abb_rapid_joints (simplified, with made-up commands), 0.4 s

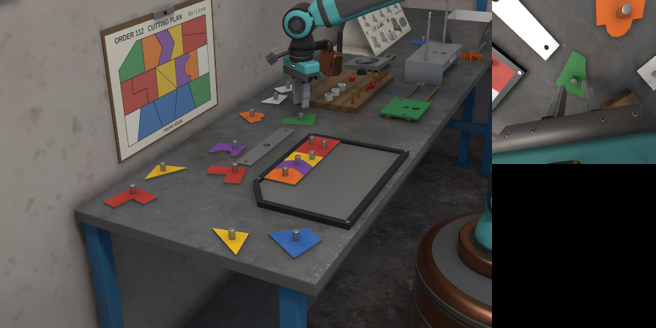R joints -1 1 111 0 68 131, 645 9 842, 0 0 -100, 77 -64 0, 30. Base. Camera 188 1612 1465, 33 -84 -44, -94 -35 -4
MoveAbsJ [-0.9,1.1,111.1,-0.1,67.7,130.7], v10, fine, tool0;
g_MoveTo 29.7;
Set_base [0.0,0.0,0.0];

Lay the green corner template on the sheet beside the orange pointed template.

MoveAbsJ [-0.7,1.2,111.2,0.0,67.5,131.0], v10, fine, tool0;
